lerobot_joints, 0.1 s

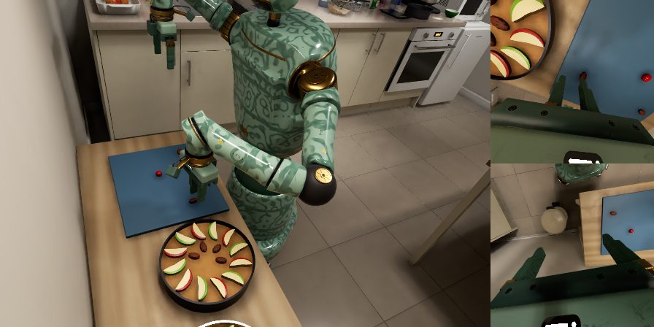R joints 140 43 -101 120 -95 110 -141, 407 -164 271, 0 0 -100, 0 100 0, 110. L joints 75 55 -62 115 122 -126 -72, 471 266 76, 0 1 -100, 13 -99 -1, 27. Torso joints 225. Base. Camera 730 792 704, -46 -60 -65, -85 50 14
{"right_j1.pos": 139.6, "right_j2.pos": 43.1, "right_j3.pos": -100.6, "right_j4.pos": 119.9, "right_j5.pos": -95.3, "right_j6.pos": 109.7, "right_j7.pos": -141.0, "right_grip.pos": 100, "left_j1.pos": 74.7, "left_j2.pos": 54.6, "left_j3.pos": -61.7, "left_j4.pos": 115.1, "left_j5.pos": 121.6, "left_j6.pos": -126.4, "left_j7.pos": -72.4, "left_grip.pos": 24, "t1.pos": 224.7, "forward.pos": 0.0, "left.pos": 0.0, "turn_left.pos": 0.0}

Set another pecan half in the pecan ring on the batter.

{"right_j1.pos": 139.6, "right_j2.pos": 43.1, "right_j3.pos": -100.5, "right_j4.pos": 119.9, "right_j5.pos": -95.3, "right_j6.pos": 109.7, "right_j7.pos": -141.0, "right_grip.pos": 100, "left_j1.pos": 73.1, "left_j2.pos": 51.0, "left_j3.pos": -62.9, "left_j4.pos": 115.3, "left_j5.pos": 118.5, "left_j6.pos": -125.7, "left_j7.pos": -72.4, "left_grip.pos": 24, "t1.pos": 224.7, "forward.pos": 0.0, "left.pos": 0.0, "turn_left.pos": 0.0}
